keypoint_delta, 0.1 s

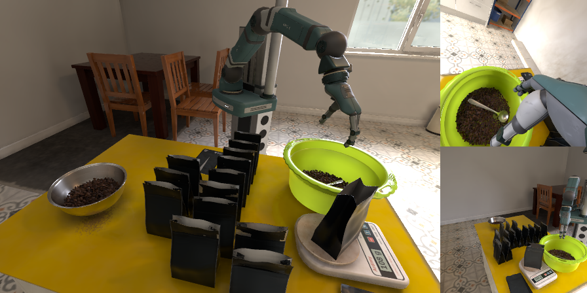R 354 262 565, -1 99 17, 32 16 -93, 96, tips 15 -12 123, 21 105 125, 4 106 126. Camera 487, 1 50 87, 100 -3 0

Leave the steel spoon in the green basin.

R484470545511519469514487467t500500500i500502499m500500500
